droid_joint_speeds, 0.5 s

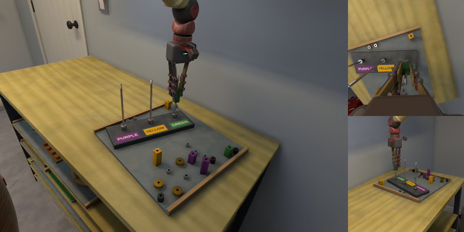R joints 17 43 20 63 0 54 -77, 731 -216 148, -1 0 -100, 87 -50 -1, 19. Torso joints 323. Base. Camera 107 -547 496, 74 40 -54, 51 -85 8

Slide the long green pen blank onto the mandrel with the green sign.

[0.00, 0.08, 0.04, -0.02, 0.00, -0.10, 0.00, 0.74, 0.000, 0.000, 0.000, 0.000]
